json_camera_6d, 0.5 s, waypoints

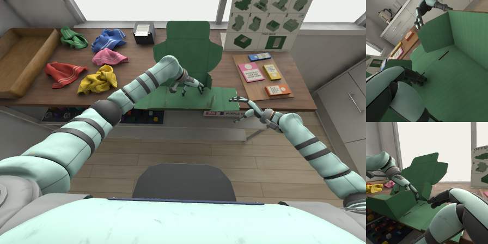R 231 -53 560, -85 20 49, -16 -98 12, 81, tips 13 -11 103, 18 89 104, 3 90 105. L 49 -149 638, 3 40 92, -99 14 -3, 81, tips 13 9 103, 18 -89 104, 3 -90 105. Base. Head 2 55. Camera 1294, -1 -41 -91
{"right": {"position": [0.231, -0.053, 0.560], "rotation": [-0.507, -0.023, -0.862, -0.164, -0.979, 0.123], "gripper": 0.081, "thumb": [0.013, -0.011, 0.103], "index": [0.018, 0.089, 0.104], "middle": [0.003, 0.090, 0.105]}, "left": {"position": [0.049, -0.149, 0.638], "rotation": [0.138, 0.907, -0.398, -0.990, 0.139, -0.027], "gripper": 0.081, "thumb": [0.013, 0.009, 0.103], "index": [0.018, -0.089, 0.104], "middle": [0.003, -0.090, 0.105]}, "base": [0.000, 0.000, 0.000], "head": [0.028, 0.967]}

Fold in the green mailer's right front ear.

{"right": {"position": [0.259, -0.028, 0.571], "rotation": [-0.732, 0.333, -0.594, -0.145, -0.929, -0.342], "gripper": 0.081, "thumb": [0.013, -0.010, 0.103], "index": [0.018, 0.089, 0.104], "middle": [0.003, 0.090, 0.105]}, "left": {"position": [0.047, -0.143, 0.648], "rotation": [0.134, 0.904, -0.406, -0.991, 0.124, -0.051], "gripper": 0.070, "thumb": [0.012, 0.005, 0.103], "index": [0.018, -0.089, 0.104], "middle": [0.006, -0.079, 0.107]}, "base": [0.000, 0.000, 0.000], "head": [0.028, 0.967]}
